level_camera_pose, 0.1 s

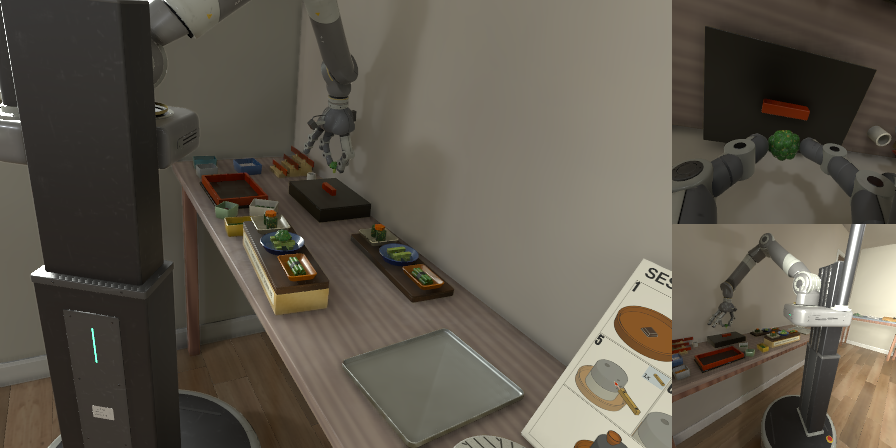R 38 438 1455, 4 99 13, -59 -8 80, 32, tips 0 -28 176, 30 113 166, 0 27 177, -30 113 166. Base. Camera 580, 4 40 91, 100 -9 0
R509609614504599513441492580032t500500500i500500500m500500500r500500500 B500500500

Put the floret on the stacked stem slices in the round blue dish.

R515609602504599513443492582017t500502500m500498499
